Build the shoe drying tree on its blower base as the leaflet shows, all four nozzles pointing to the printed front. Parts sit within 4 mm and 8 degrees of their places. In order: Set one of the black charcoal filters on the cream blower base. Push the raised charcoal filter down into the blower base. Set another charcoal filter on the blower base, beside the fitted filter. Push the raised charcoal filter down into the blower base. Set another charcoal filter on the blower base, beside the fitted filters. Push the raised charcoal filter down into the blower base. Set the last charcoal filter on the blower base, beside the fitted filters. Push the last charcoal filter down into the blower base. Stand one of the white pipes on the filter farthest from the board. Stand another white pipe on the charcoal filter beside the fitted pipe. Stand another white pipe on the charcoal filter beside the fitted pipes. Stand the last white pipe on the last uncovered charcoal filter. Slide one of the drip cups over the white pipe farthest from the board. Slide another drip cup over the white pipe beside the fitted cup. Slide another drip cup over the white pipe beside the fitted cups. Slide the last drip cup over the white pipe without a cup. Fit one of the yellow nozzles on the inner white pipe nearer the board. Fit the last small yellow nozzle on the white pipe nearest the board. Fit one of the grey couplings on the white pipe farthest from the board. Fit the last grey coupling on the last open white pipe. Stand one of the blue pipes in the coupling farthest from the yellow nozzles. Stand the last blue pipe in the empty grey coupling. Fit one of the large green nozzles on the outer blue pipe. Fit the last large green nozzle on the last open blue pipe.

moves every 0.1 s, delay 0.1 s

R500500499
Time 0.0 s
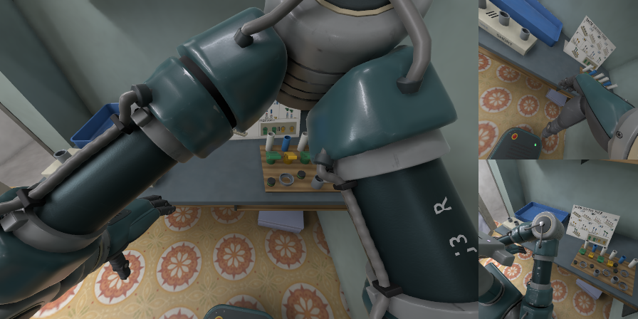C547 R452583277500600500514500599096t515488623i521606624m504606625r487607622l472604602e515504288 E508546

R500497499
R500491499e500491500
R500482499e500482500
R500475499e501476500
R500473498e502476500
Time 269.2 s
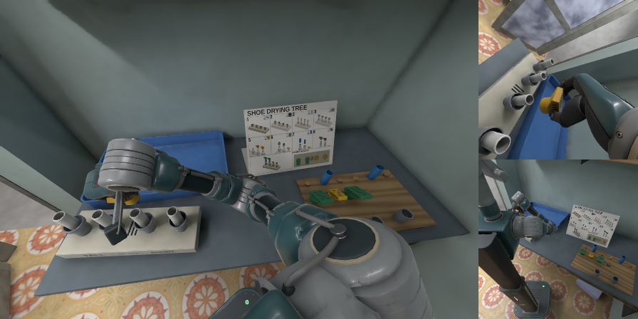C549 R424596303492591540400495492030t515524624i524570625m507569625r490543556l478542551e505607311 E463548

R497518493
R499511498
hold
hold
hold
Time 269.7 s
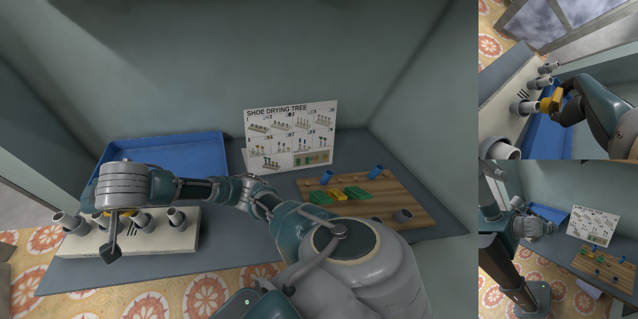C549 R421602299492591540400495492030t515524624i524570625m507569625r490543556l478542551e506608311 E463548

hold
hold
hold
R502500498
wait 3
R500500498
R500504499500501499500
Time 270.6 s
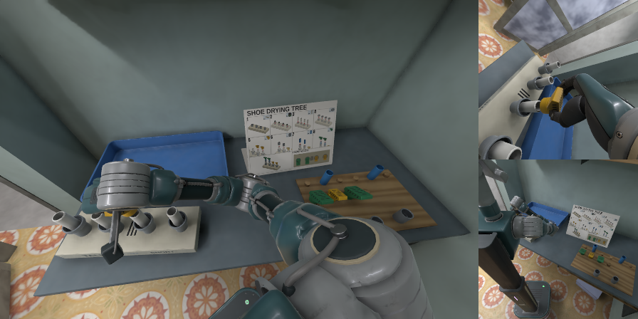C549 R422602299492591540400495492030t515524624i524570625m507569625r490543556l478542551e507608311 E463548

R500509501500502498500
R500513502
R500512501
R500510499
R500508498
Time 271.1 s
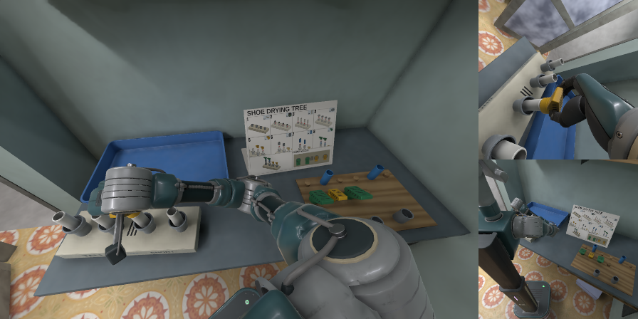C549 R422608300494591540400496494030t515524624i524570625m507569625r490543556l478542551e509610310 E463548

R500508498
R500508499
R500509499
R500511500
R500510499
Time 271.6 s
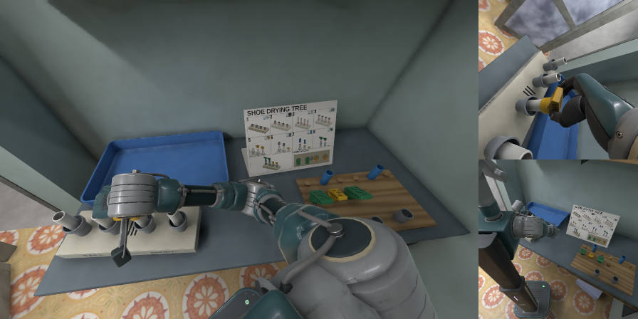C549 R422612300494591540400496494030t515524624i523570625m507569625r490543556l478542551e511612310 E463548

R500508499
R500506499
R500504499
hold
hold
hold
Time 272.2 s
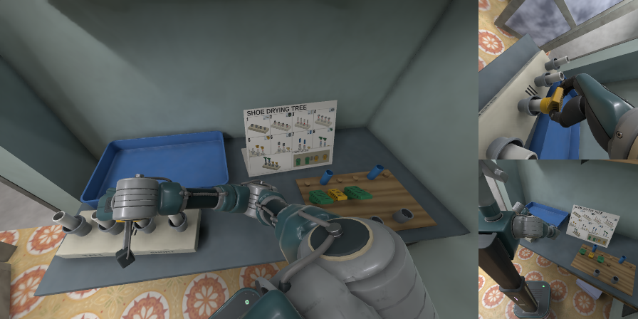C549 R422614300494591540400496494030t515524624i523570625m507569625r490543556l478542551e513613309 E463548

hold
hold
hold
R499501499
R499501498500500500500
R498500498
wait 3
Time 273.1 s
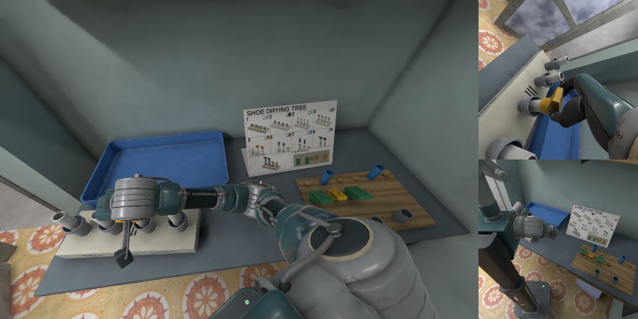C549 R422614300494591540400496494030t515524624i523570625m507570625r490543556l478542551e513613309 E463548

Rt503520494i499489497m499490496
Rt501507499i500496499m500496499
Rt500499500i500501500m500501500
Rt500499500i500502500
Rt500499500i500502500m500502500
Rt500499500i500502500m500502500
Rt500495500i500505500m500505500r500499501l500499501
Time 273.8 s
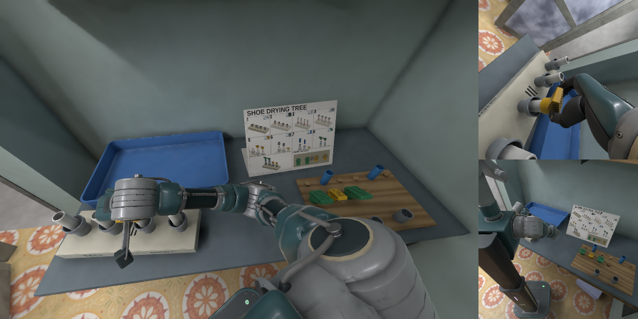C549 R422614300494591540400496494035t515522624i524572625m507571625r490543556l478542551e513613309 E463548

R500500499i500504500r500499502
Rt500497500i500502500r500498506l501498505
Rr500499504l501499503
R500497498r500497504l501499506
R500487498r500499505
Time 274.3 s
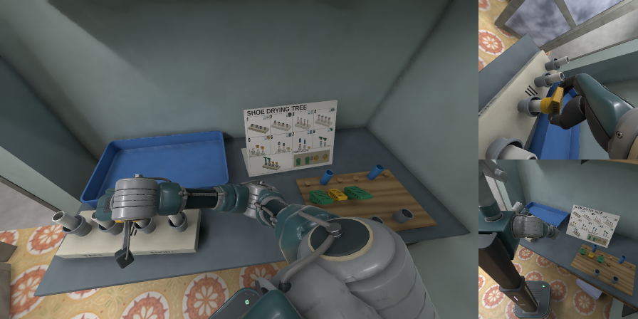C549 R422615300494591540400496494043t515517624i524576625m507576625r490541561l478540555e513613309 E463548

R501473500l500499504
R504461506l500500502
R510456515l500500501
R518463528500499500500r500500501
R525476540
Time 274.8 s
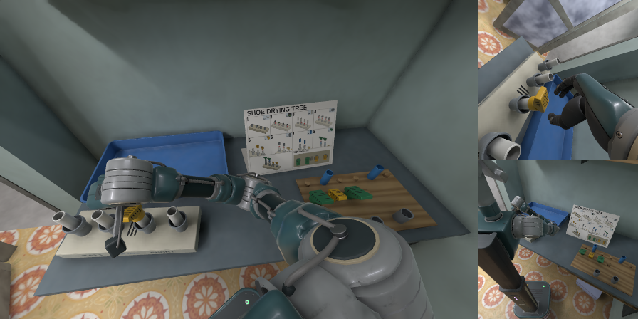C549 R424601303493591540400496494043t515517624i524576625m507576625r490540565l478539559e508607313 E463548

R530490548499498502500
R531499550498497503500
R533506549498496504500
R534509547498495505500
R538511545497493506500
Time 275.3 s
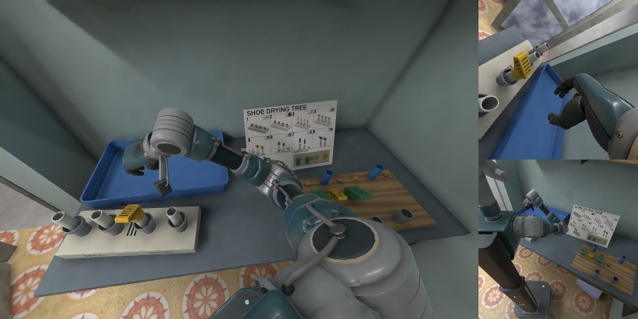C549 R439596328487592537401491488044t515517624i524576625m507576625r490540566l478539560e534604319 E463548

R542511542497493507500
R546511537497493507500e558499484
R550512530497493507500e554498480
R553513522497492506500e553496477
R557513515498493505500e551495475
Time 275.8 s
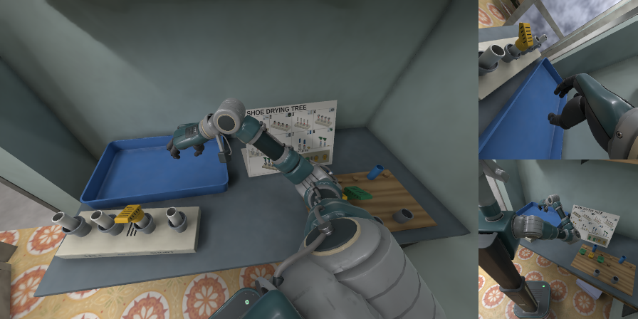C549 R461602347472592529405478477044t515517624i524576625m507576625r490540566l478539560e563603311 E463548

R558513508498493504500
R559513503497494503500
R559513500496495502500
R559513497496496501500
R558513495496497499500
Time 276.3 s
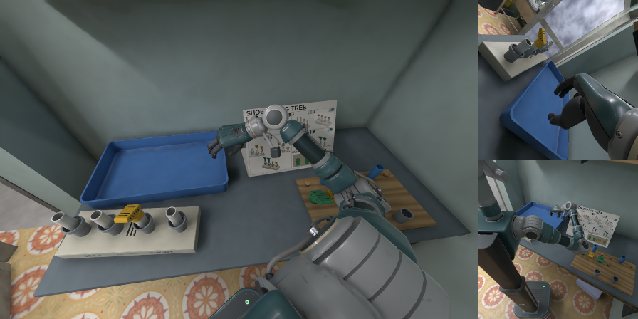C549 R490608350463591521410471468044t515517624i524576625m507576625r490540566l478539560e583601296 E463548

R558512493496498497500
R557512492496499495500
R557513491496500494500
R557513490495501493500
R557513490494502492500
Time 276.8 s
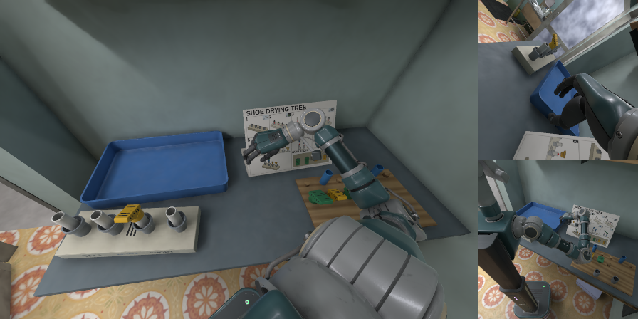C549 R516613348466593515410472467044t515517624i524576625m507576625r490540566l478539560e590601285 E463548

R557512490494503491500
R557512489494504491500
R557513488494505491500
R557513489494505490500
R557513489494504490500e514485484
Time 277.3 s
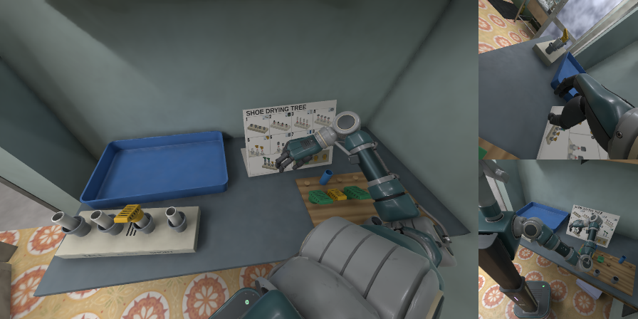C549 R545618344479597508405481475044t515517624i524576625m507576625r490540566l478539560e596599274 E463548

R556513489494504491500e517479485
R557513489495504492500e514482487
R556512489496503494500e509488490
R554511490497502495500
R550511490498502496500
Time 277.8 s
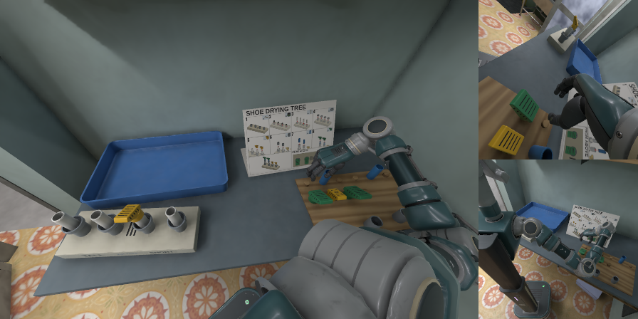C549 R574624339491600501402492482043t515517624i524576625m507576625r490540566l478539560e602592267 E463548

R541514492
R532517493499500499500
R519519496
R507519498
R500513499
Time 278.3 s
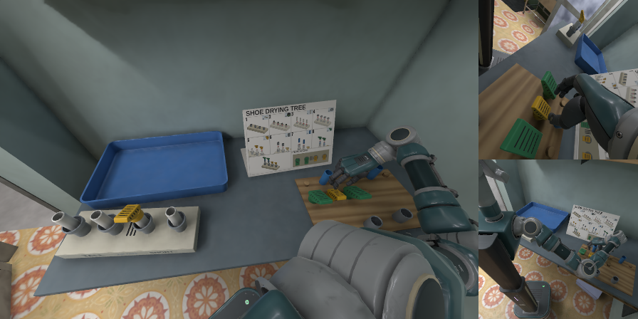C549 R594632336494600499402494484043t515517624i524576625m507576625r490540566l478539560e603591265 E463548

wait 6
R498499500
hold
hold
hold
R499508501
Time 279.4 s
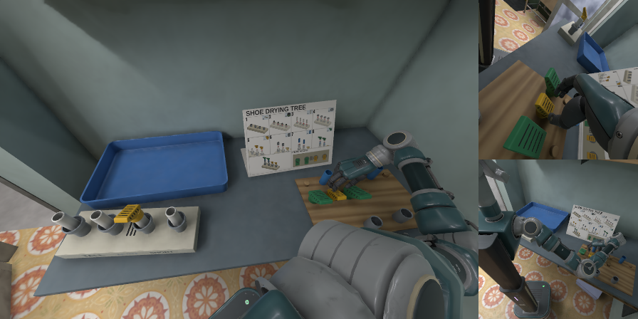C549 R594635336495600499402495484043t515517624i524576625m507576625r490540566l478539560e603592265 E463548

R499517502
R500522502
R500522501500501499500
R499518500
R498514499
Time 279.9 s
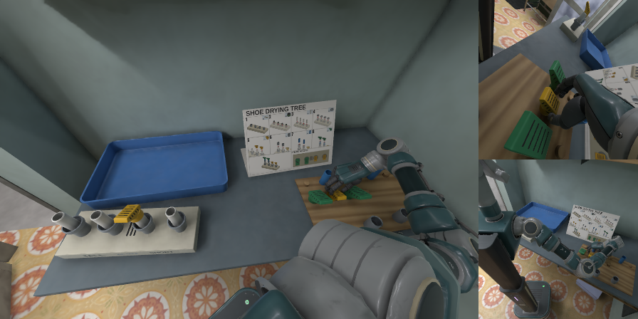C549 R594645337495600499401495484043t515517624i524576625m507576625r490540566l478539560e601594266 E463548

R499507499
hold
R499500500500500500500
hold
hold
hold
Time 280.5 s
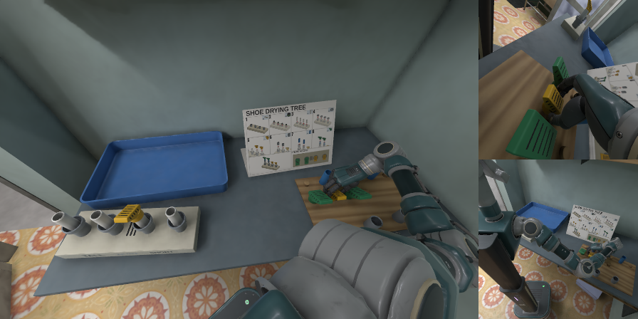C549 R594647337495600499401495484043t515517624i524576625m507576625r490540566l478539560e601595266 E463548

Rt500505500i500495500m500495500
hold
Ri500495500m500495500
Rt500504500i500495500m500495500
Ri500501500m500495500
Ri500498499m500498499
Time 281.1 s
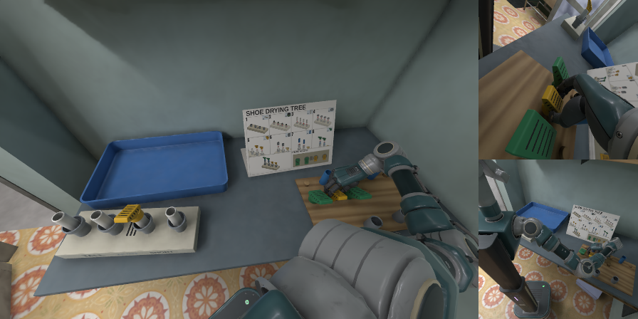C549 R594647337495600499401495484034t515522624i524571625m507571626r490540566l478539560e601595266 E463548

Rt501514497i499493498m499493497r500501498l501500498
Rt502525493i498487497m499488495r500500497
R499496499t503528491i498487497m499487495r500500497l501500497
R499490499t503528491i499486497m500486495r500500497
R499483499r500500497l500500498
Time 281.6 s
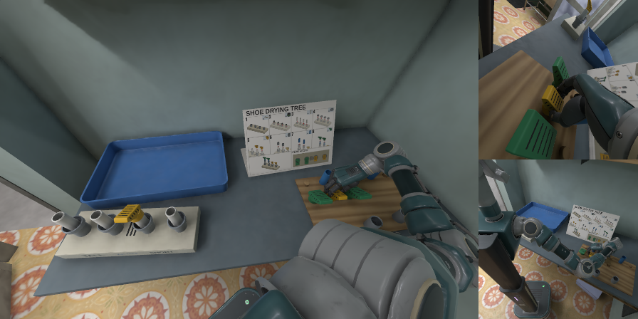C549 R594646337495600499401495484030t515524624i523570625m506569625r490540563l479539557e601594266 E463548

R499478500r500500497l500500498e505491502
R497472500r500500497l500500498
R494465500
R483462500r500501497l500501498
R468465501500502501500
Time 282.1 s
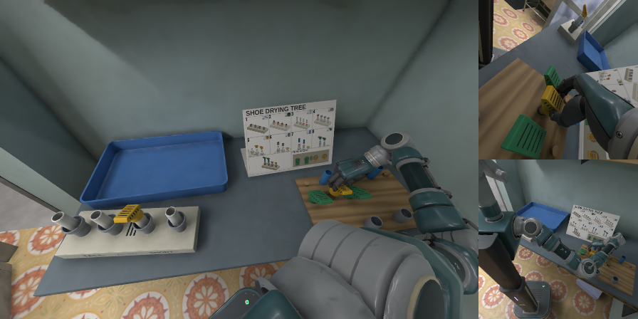C549 R593632337495600499401495484030t515524624i524569625m507569625r490540559l479540554e603591265 E463548

R455477502501505502500
R447493503502509504500r499501499l500501498
R446506502502513506500e490520487
R448513502503516507500
R451515501504518507500r500501499
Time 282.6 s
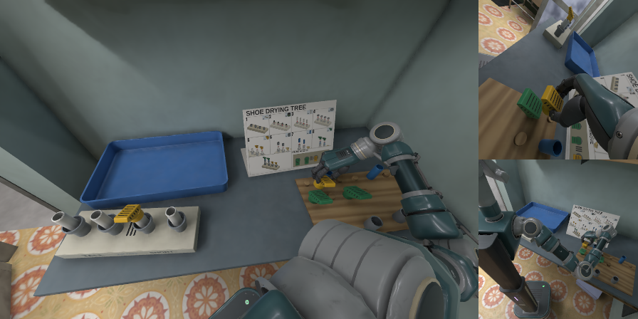C549 R572626338491600502400491495030t515524624i524569625m507569625r490541557l478541551e601596262 E463548

R453514501504518508500
R452511501503518508500
R449509501503518508500
R445507501503516507500
R443504501503514506500
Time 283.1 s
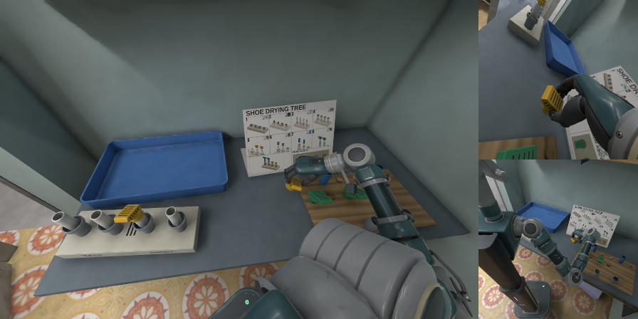C549 R545633339480597513407477527030t515524624i524569625m507569625r490542556l478541551e589611250 E463548

R442500501501510503500
R442496501499506501500
R442492501498502499500
R443489501497498498500
R443484501496495496500
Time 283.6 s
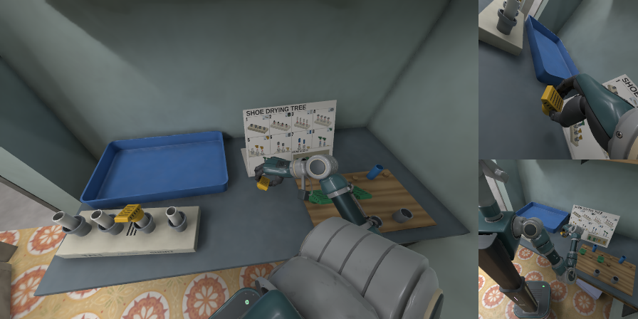C549 R519632340479597516411475539030t515524624i524569625m507569625r490542556l478541551e584616255 E463548

R445478500495492494500
R448471499495491493500e485490567
R452465498495490493500
R457460498496491494500
R462456497497492495500
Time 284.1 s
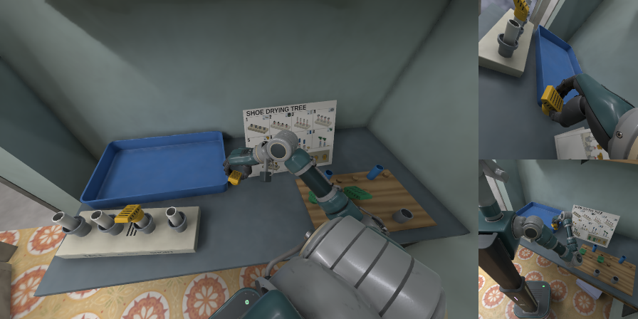C549 R494621339489599506405487529030t515524624i524569625m507569625r490542556l478541551e578613285 E463548

R468455496497494496500
R474457495e471483542
R480461495499498499500e474487531
R484466495
R490476497
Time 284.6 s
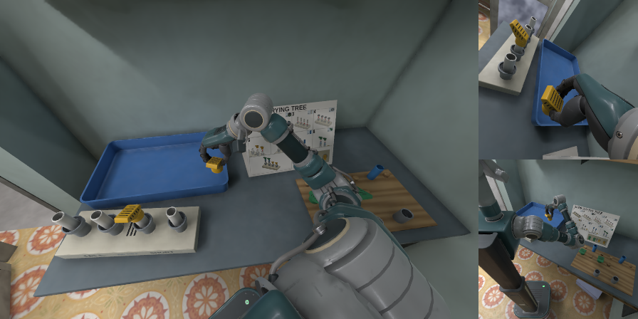C549 R479599338496600501402495521030t515524624i524569625m507569625r490542556l478541551e562602312 E463548

R495488498
hold
hold
hold
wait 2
R500500498
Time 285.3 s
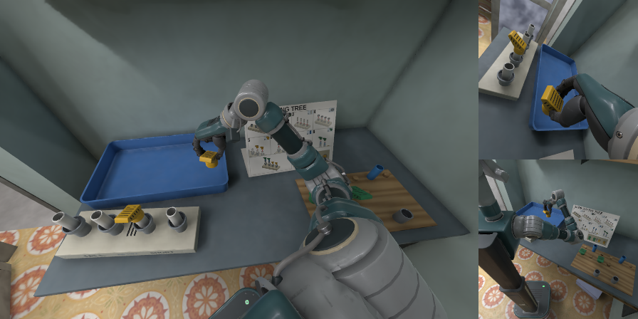C549 R477594337495600501402495521030t515524624i524569625m507569625r490542556l478541551e561601314 E463548

hold
hold
R500499498
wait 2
B498500505
B492501518
B484502537
B476502554
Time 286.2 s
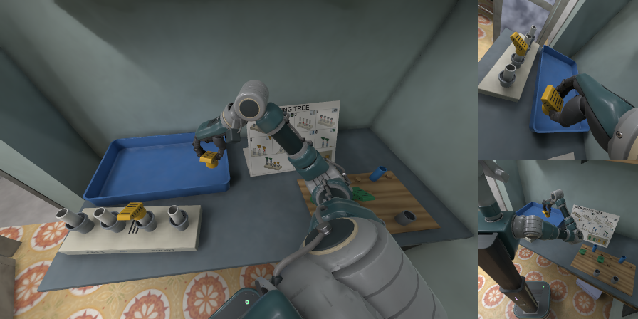C549 R477595337495600501402495521030t515524624i524569625m507569625r490542556l478541551e562601313 E463548

B472503564
Rt504528491i498486496m499487496r500501500 B471503566
B474503559
B480501545
B489501526
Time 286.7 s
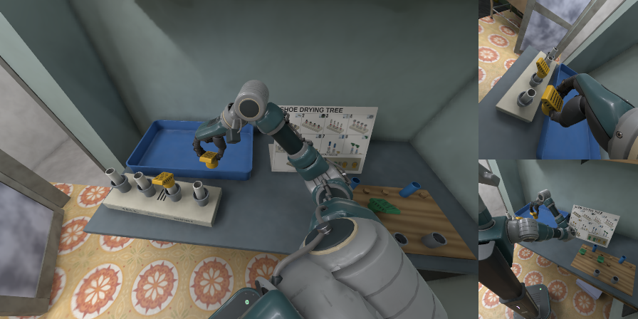C549 R477594337495600501402495521030t516524624i524569625m507569625r490543556l478541551e562601315 E463548

hold
hold
hold
hold
hold
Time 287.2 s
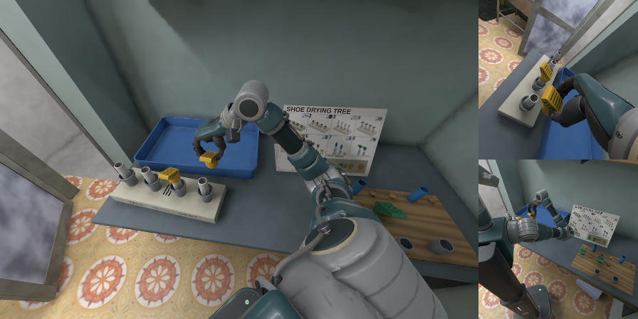C549 R477595337495600501402495521030t516524624i524569625m507569625r490543556l478541551e561601314 E463548

hold
hold
hold
R492501492
R484503484
R478507479
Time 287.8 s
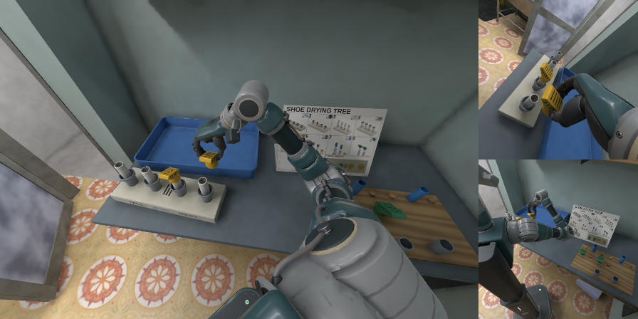C549 R476595337495600501402495521030t516524624i524569625m507569625r490543556l478541551e560601314 E463548

R479512480
R485516485t502528491
R493517491
R498511496
hold
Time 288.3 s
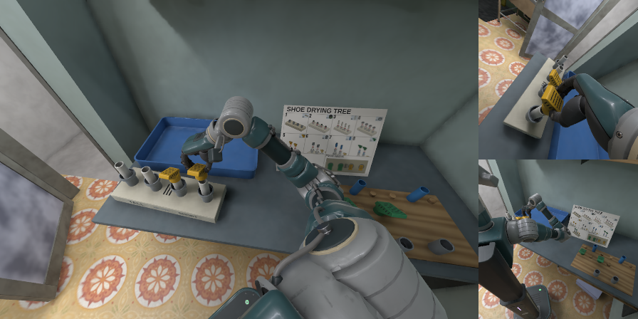C549 R468602329495600501402495521030t515524624i524569625m507569625r490543556l478541551e557605312 E463548

hold
hold
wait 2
R499504500500500499500
R498508502499500498500
R497511502
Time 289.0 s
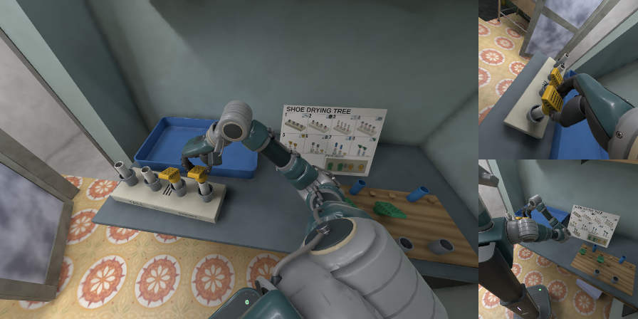C549 R468604330496600500402496521030t515524624i524569625m507569625r490543556l478541551e556606312 E463548

R498510501499500499500
R499509499
R500508499
R500508498
R500508498
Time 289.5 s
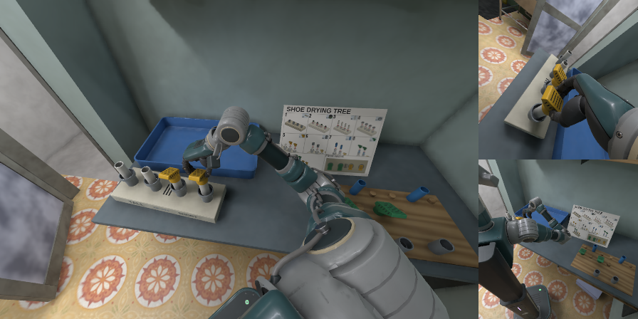C549 R467609330497600499402497521030t515524624i524569625m507569625r490543556l478541551e557607310 E463548

R500509498
R500510499
R500509499
R500507499
R500505498
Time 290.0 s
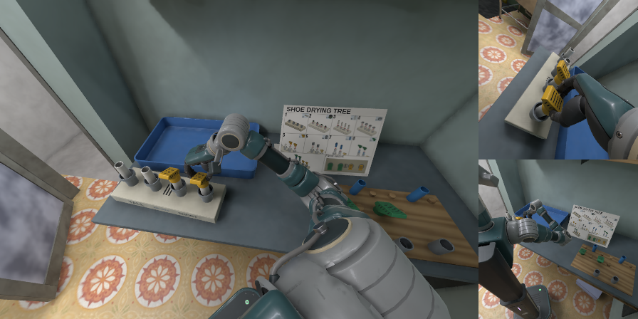C549 R468613330497600499402497521030t515524624i524569625m507569625r490543556l478541551e559608308 E463548

R500504498
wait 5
Rt502514496i499493498m500493498
Rt500499500i500499500m500499500
Ri500501500m500501500
Rt500499500i500502500m500502500
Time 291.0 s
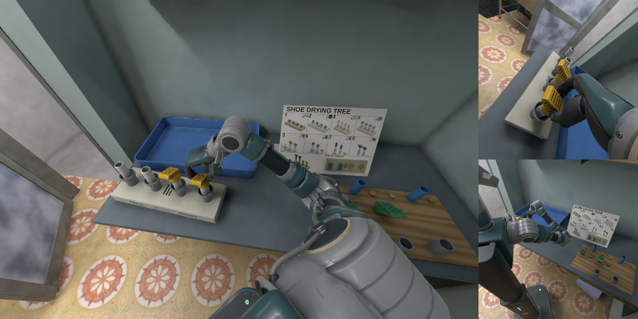C549 R468614330497600500402497521033t515522624i524570625m507570626r490543556l478541551e559609308 E463548

Rt500499500i500502500m500502500
Rt500498500i500503500m500503500
Rt500492500i500508500m500508500r500498503l500500502
Rt500490500i500510500m500510500r500497504l500499503
Rr500497504l501498506
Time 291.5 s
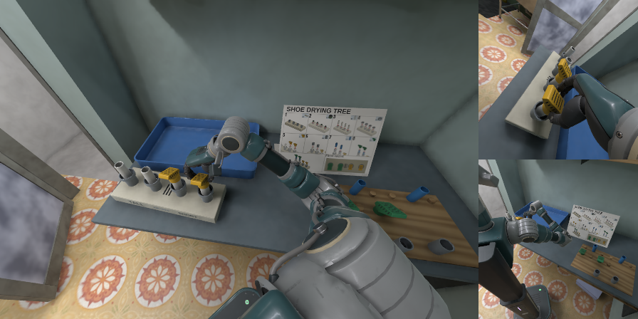C549 R468615330497600499402497521048t514515624i524579625m507579626r490541559l478541553e559609307 E463548

Rr500499505
Rr500500504l500500503
Rr500501503l500500502
Rr500500502l500500502
Rr500500502
hold
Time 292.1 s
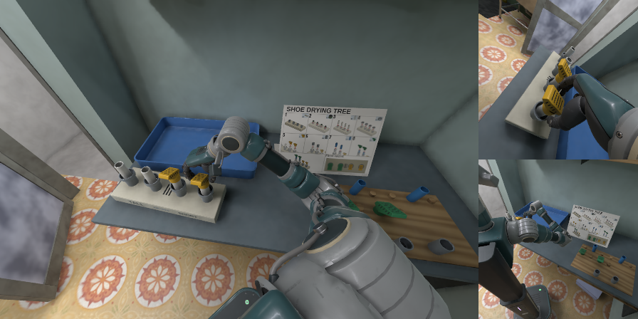C549 R468615330497600499402497521056t514511624i524582625m507582626r490540565l478539559e559609307 E463548

hold
R500492499e496500502
R500479499
R506469504
R518466514
R532474525
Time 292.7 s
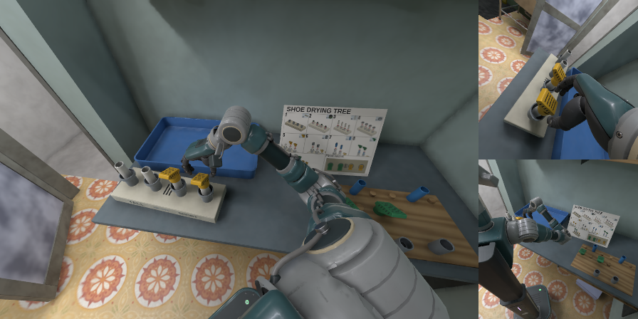C549 R469606332497600500402497521056t514511624i524582625m507582626r490540566l478539559e557607310 E463548

R541487533
R546499536500501500500e531490490
R547504536500503499500e529494486
R549506533501505499500e527495484
R551506528501507499500e528496481
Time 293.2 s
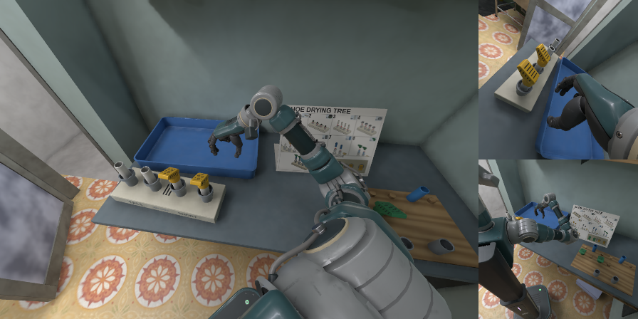C549 R490602349497600499403498524056t514511624i524582625m507582626r490540566l478539559e570600309 E463548

R555507522500510500500e526500477
R558507516500512499500e523504473
R559508510500513499500
R559508504500514499500
R560509500500514499500
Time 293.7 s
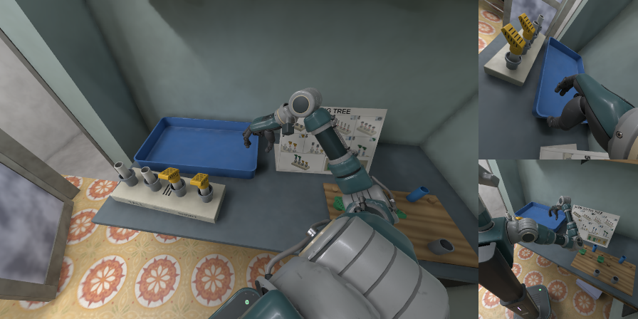C549 R518606358497600500409497541056t514511624i524582625m507582626r490540566l478539559e582601297 E463548

R560509496500514499500
R560509493500514499500
R559509490499514499500
R559509488499514498500
R558509486499513498500
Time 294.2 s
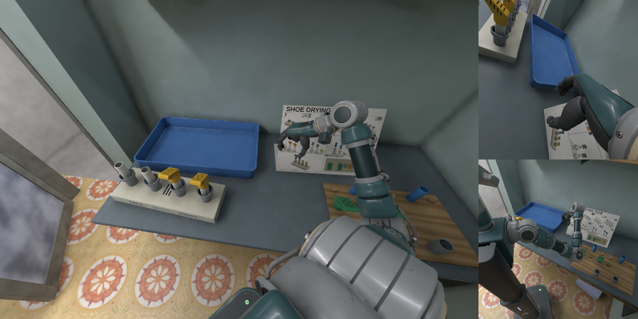C549 R548610357497600501421498561056t514511624i524582625m507582626r490540566l478539559e587607280 E463548

R558508484500513499500
R557509482500512499500
R557509480500512499500
R556509479499511499500
R555508477499510499500
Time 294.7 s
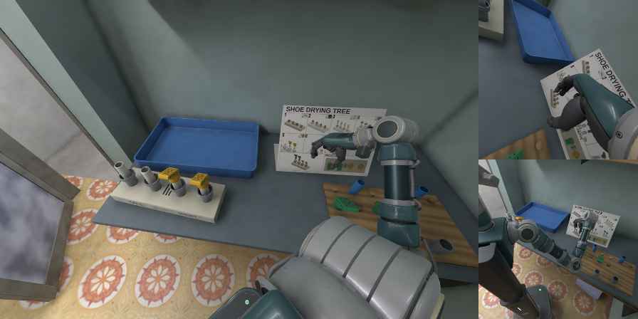C549 R577614349498600501436498577056t514511624i524582625m507582626r490540566l478539559e588611265 E463548

R554508476499509499500
R553508474500509499500e502501482
R552508472500508499500e502499483
R551508470500507499500
R550508468499507499500
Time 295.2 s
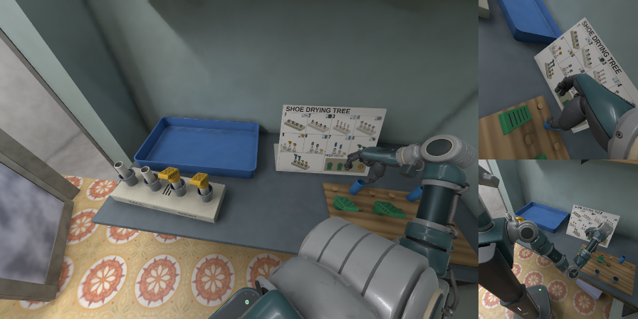C549 R605618337499600501448498586056t514511624i524582625m507582626r490540566l478539559e589612255 E463548

R549508466499507499500
R548507465499507499500
R547507464500506499500
R545507462500506499500
R544507461500506499500
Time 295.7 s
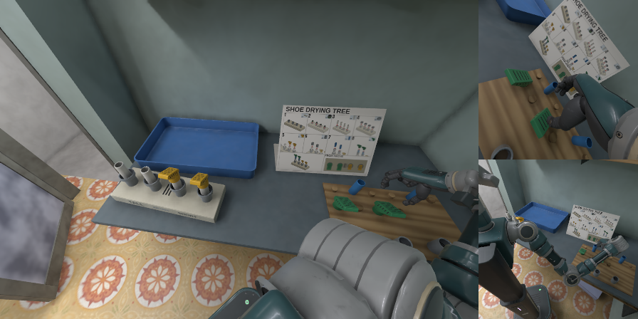C549 R630622320499600501458499591056t514511624i524582625m507582626r490540566l478539559e592608245 E463548

R544507461499507499500
R544507461499506499500
R544507461499505499500
R543508462500504499500
R540510464500503499500
